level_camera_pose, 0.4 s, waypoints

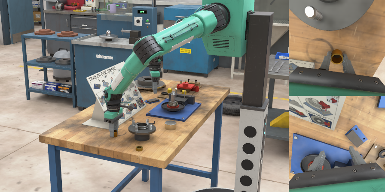R 63 706 2339, 0 100 0, -10 0 100, 70. L -148 792 1874, 0 100 0, -40 0 -92, 31. Base. Camera 806, 0 30 95, 100 0 0
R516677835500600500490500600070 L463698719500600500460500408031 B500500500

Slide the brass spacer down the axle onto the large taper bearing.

R512684856500600500490500600070 L463698719500600500460500408000
